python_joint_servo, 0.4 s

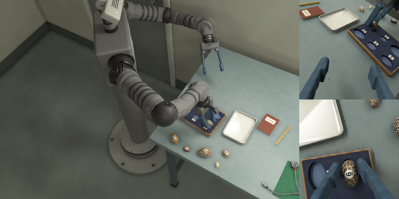R joints -49 119 25 126 -131 73 92, 439 -404 50, 20 -22 -95, -74 -67 0, 33. L joints 55 19 -55 95 -120 77 -53, 525 -121 125, 0 -79 -62, -100 0 0, 80. Camera 169 -1204 1540, -1 56 -83, 98 -14 -11
right.servo_j([-0.850, 2.071, 0.431, 2.207, -2.278, 1.282, 1.600])
right.gripper.move(0.033)
left.servo_j([0.954, 0.327, -0.963, 1.658, -2.088, 1.352, -0.927])
left.gripper.move(0.080)

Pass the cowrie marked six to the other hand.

right.servo_j([-0.887, 2.073, 0.440, 2.191, -2.279, 1.261, 1.623])
right.gripper.move(0.028)
